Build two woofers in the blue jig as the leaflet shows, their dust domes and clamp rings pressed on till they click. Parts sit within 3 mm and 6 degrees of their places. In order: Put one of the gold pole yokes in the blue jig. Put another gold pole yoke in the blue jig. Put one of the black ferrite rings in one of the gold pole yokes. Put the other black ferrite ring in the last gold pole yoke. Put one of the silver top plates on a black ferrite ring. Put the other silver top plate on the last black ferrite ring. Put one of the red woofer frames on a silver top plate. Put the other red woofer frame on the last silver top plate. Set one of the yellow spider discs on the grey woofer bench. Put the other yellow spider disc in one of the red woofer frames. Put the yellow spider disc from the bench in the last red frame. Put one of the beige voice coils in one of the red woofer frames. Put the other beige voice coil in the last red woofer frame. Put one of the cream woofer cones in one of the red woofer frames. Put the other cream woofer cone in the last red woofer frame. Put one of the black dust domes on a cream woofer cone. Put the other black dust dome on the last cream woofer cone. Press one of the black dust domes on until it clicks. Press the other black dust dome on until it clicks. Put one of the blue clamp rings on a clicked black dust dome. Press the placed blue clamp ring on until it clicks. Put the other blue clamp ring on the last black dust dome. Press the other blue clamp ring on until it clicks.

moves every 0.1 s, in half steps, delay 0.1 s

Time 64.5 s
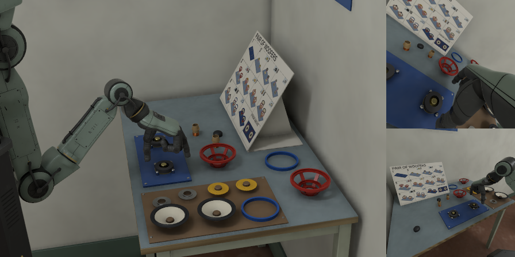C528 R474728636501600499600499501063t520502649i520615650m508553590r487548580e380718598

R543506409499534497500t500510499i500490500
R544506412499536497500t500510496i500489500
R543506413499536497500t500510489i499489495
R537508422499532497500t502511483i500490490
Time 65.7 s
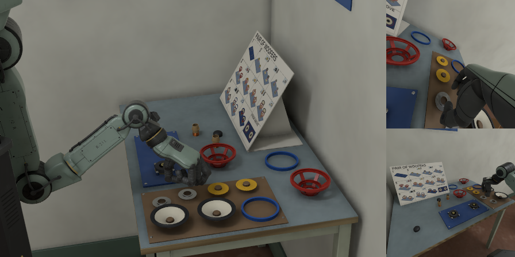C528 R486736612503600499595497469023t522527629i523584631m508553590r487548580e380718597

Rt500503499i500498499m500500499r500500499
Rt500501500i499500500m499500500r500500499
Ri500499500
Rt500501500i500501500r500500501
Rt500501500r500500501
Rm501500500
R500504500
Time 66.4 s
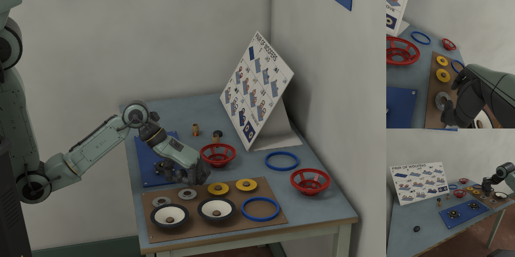C528 R486736612503600499595497469019t522530629i523583630m508553590r487548580e380718597

R498516499500502500500
R498528499500506500500
R498534499500506500500
R500532500500506500500
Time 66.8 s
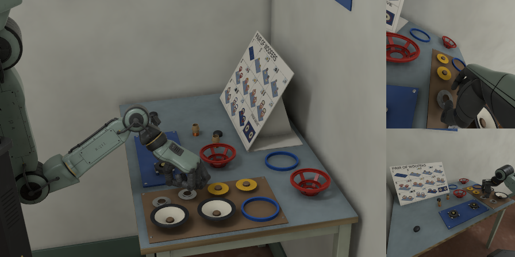C528 R486741612502600499594497466019t522530629i523583630m508553590r487548580e378718596

R500524500
R500514500
R500506500
hold
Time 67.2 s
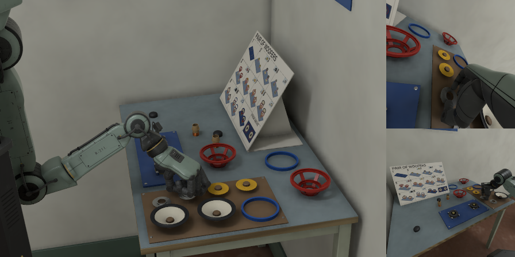C528 R486745612502600499593497464019t522530629i523583630m508553590r487548580e377718596

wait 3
Rt500502500i500498500
Rt500505500i500495500
hold
Ri501495500
Ri501495500
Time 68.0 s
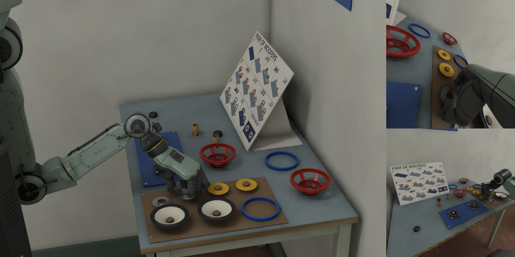C528 R486745612503600499593497464013t522534629i523579630m508553590r487548580e377718596

Rt500501500i500498500
Rt500499499i500499499m500500499r500500499
Rt500502498i500497498m500500497r500500497
Rt501504498i501495498m500499496r500500496
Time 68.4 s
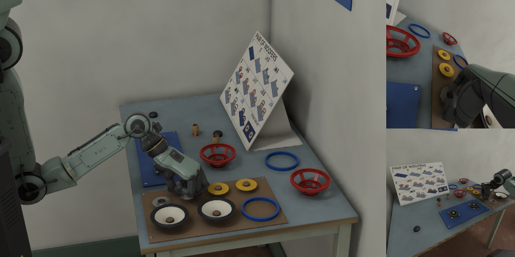C528 R486745612503600499593497464012t522534628i523577630m508553588r487548578e377718596

Ri501496498m500500496
Rt501506498i501494498m500500496r500500497
Ri501493498m500500496r500500497
Rm500500496r500500497
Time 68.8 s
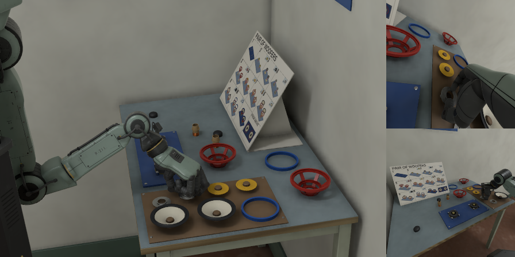C528 R486744612503600499593497464012t523534629i523577631m508552583r487549574e377718596

Rm500500496r500501497
Rm500500496r500501497
R500498500
R500488500m500501497r500501497
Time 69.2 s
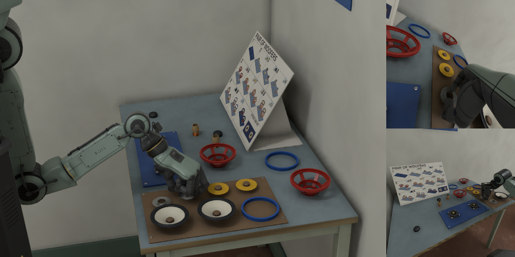C528 R486744612503600499593497464012t523534629i523577631m508552578r487549571e377718596

R498474503
R494456513500496500500
R486446529500492500500m500501499r500501498
R473456556500484500500
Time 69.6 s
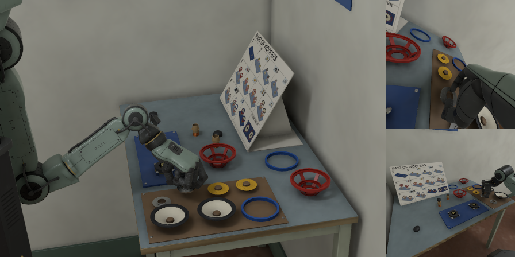C528 R484736615503600499594497467012t523534629i523577631m508554576r487551568e379718597

R460474582500476500500
R454482592499474502500
R453484593499474502500
R453484593502474501500
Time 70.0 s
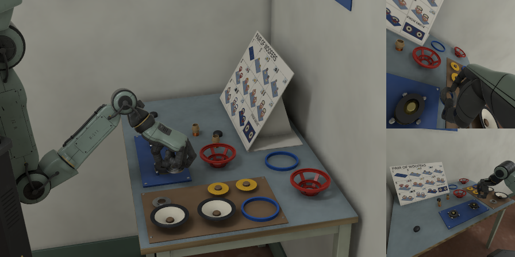C528 R475731634503600498599496485012t523534629i523577631m508554576r487551567e378718597

R457490584502476501500
R471508558502482501500
R487524530503490502500
R495526511
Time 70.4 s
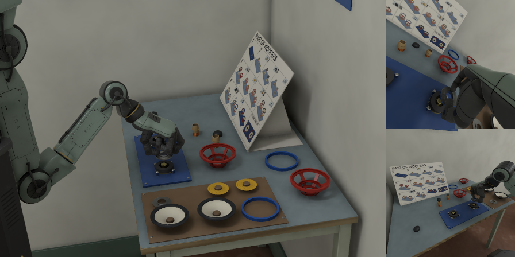C528 R468732647503600499600497498012t523534629i523577631m508554576r487551567e377718596

R499518502
hold
hold
R500500500
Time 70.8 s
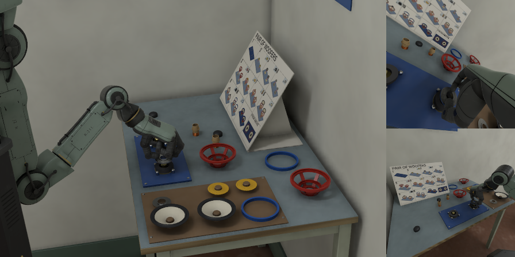C528 R468735647503600500600497499012t523534629i523577631m508554576r487551567e376718596

hold
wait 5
R500510500501500498500
R498520499502500497500
R498522499
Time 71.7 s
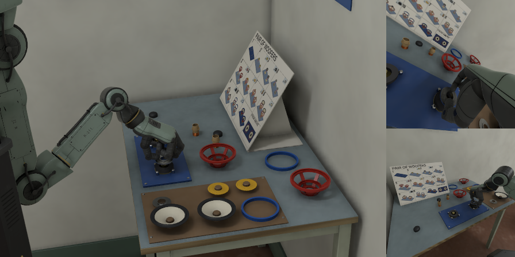C528 R468737647504600501600496498012t523534629i523577631m508554576r487551567e375718594

R500516500
R500512500
R500510500
R500508500
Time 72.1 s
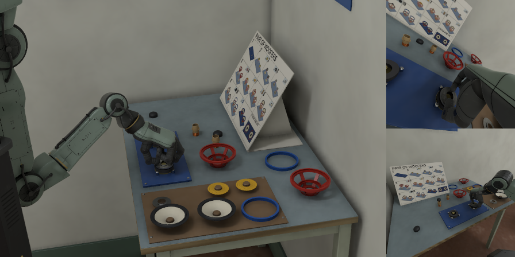C528 R468740647504600501600496499012t523534629i523577631m508554576r487551567e373717593

hold
Rt500505498i501493496r500501500
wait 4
Rt500502499i501496498
Rt501500500i500499500
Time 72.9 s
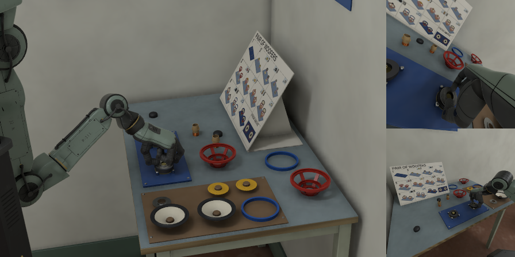C528 R468740647504600501600496498013t523534628i523578630m508554576r487552567e373717593

Rt500499500i500501500
hold
Rt500498500i500502500
Rt500498500i500502500
Rt500495501i499505500
Rt500495501
Rt500495501i499504500
Ri500501500
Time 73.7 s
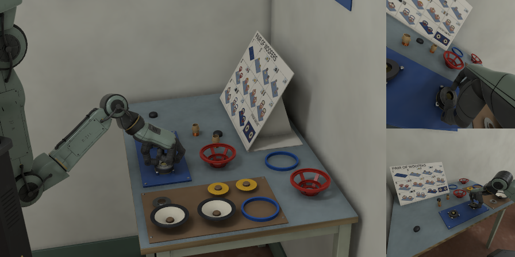C528 R468740647504600501600496499019t523530628i523582630m508554576r487552567e373717593

Ri500499500
Ri500499500m500498514r500496513
Rt500502500i501498499m500498513r500496512
Rt500505499i501496498m500499507r500498506
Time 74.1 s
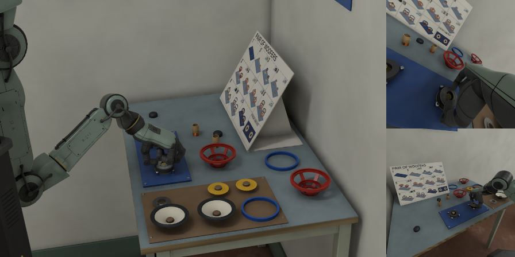C528 R468740647504600501600496499019t523529628i523581630m508552588r487548578e373717593

Rt500506498i501495498m500500496r500500496
R500490500t499500501i499502501m500500502r500500502
R500468500
R500452493500496500500
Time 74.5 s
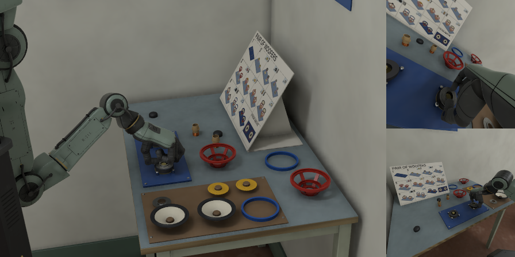C528 R468737647504600501600496498016t522531629i523581630m508552588r487548578e374718594

R500450478500488500500t500499500
R502464461500480500500
R500488445500472500500
R500504438500468500500
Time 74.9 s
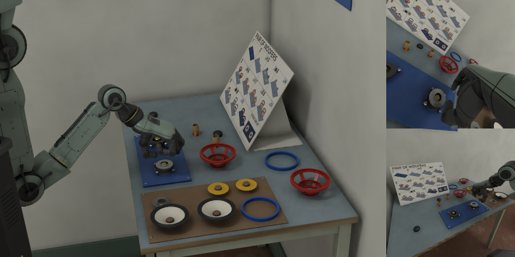C528 R468730639504600502599496513018t522530629i523582630m508552589r487548580e372717593

R501508436498468499500
R500510438498468499500
R499508440498468499500
R500508438497468501500
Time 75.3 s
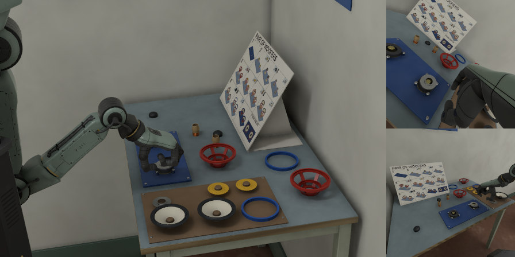C528 R468732624504600502591496540018t522530629i523582630m508552589r487548580e366717594

R501508436499468502500
R503510437499466502500
R501510436497466501500
R500510435497466501500
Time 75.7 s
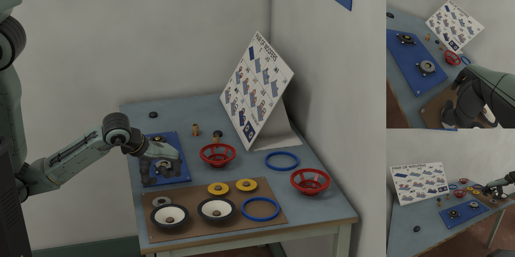C528 R468734609503600502578496563018t522530629i523582630m508552589r487548580e370717597

R501518448499472502500
R501530469499484502500
R500532486
R499524497497498501500
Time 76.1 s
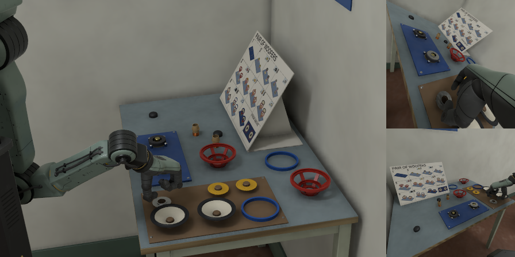C528 R468739603502600503571497571018t522530629i523582630m508552589r487548580e373718597

R500512500
R500504500500500500500
R500502500
hold
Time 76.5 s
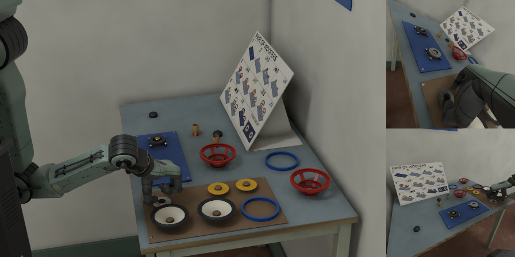C528 R468741603502600502570497571018t522530629i523582630m508552589r487548580e372717597

hold
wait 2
R500508500
R500518500
R500518500
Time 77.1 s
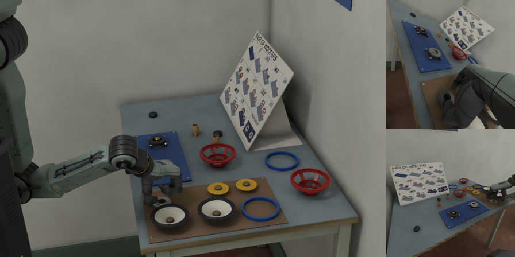C528 R468742603502600502570497571018t522530629i523582630m508552589r487548580e372717597

R500512500
hold
hold
hold
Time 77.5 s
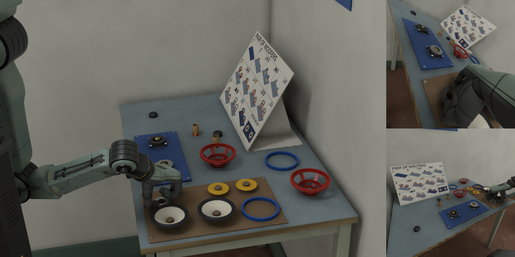C528 R468744603502600502570497571017t522531629i523582630m508552589r487548580e371717597

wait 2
Rt500503500i500497500
Rt500505500i500495500
hold
Ri500495500
Ri500495500
Rt500497500i500499500
Rt501501498i501498498m500500498r500500498
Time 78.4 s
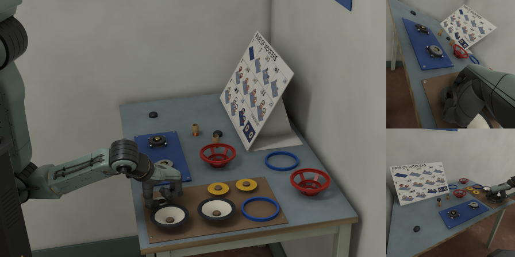C528 R468744603502600502570497571012t522534629i523576631m508552589r487548580e371717597

Rt501504498i501497498m500499496r500500496
Rt501506498i501494498
Ri501493498m500500496r500500496
Rt500505498m500500496r500500497
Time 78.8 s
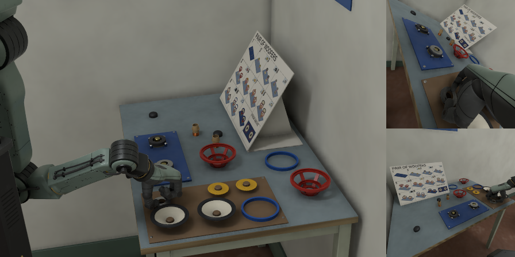C528 R468744603502600502570497571011t523534629i524577631m508552584r487548575e371717597

Rm500500496r500500497
Rm500500496r500501497
R500496500
R500484500m500500496r500501497
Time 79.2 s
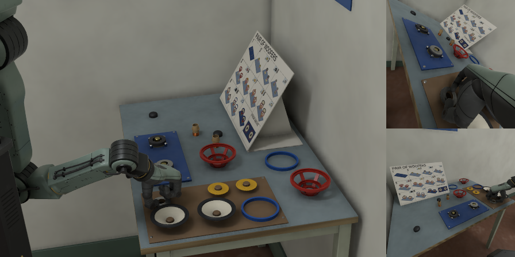C528 R468744603502600502570497571011t523534629i524577631m508552580r487549572e371717597

R499468509
R497450522m500501498r500501497
R495452547
R494472578m500502499r500501498
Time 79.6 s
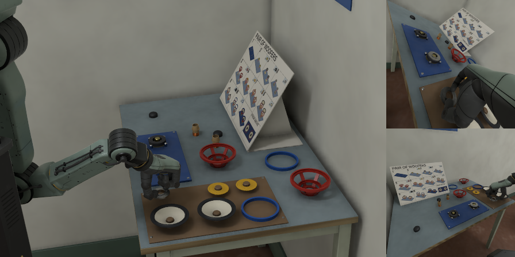C528 R467735611502600502571497571012t523534629i524577631m508552577r487550568e373718597

R493488598
R491490604
R489492603
R489492603
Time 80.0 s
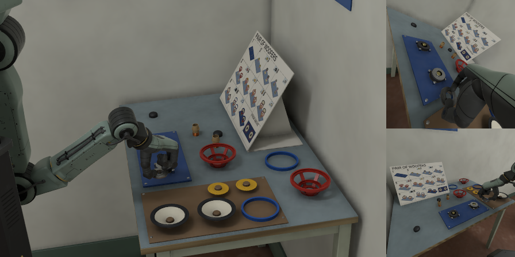C528 R466733631502600501571498571012t523534629i524577631m508554576r487551567e372717595

R492492603
R493492605
R491492604
R491492604
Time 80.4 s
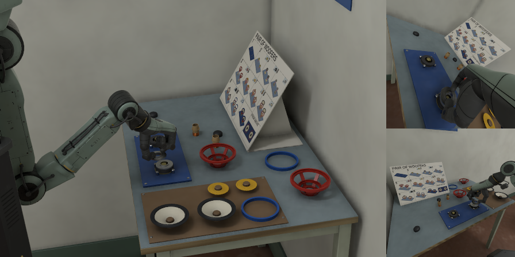C528 R464731654502600501571498571012t523534629i524577631m508554576r487551567e378718596

R491492604
R492492603
R492490603
R492492603
